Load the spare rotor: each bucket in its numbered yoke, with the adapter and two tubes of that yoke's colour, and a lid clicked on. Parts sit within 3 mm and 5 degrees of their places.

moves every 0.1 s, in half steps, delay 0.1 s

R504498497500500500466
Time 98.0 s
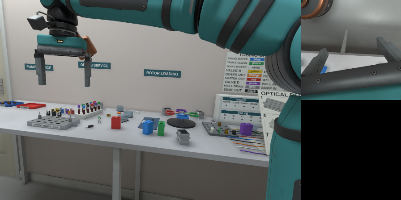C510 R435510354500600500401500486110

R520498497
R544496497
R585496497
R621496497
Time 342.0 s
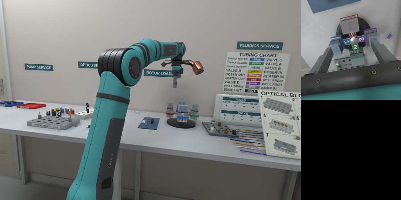C510 R536517488500600499514501599085

done
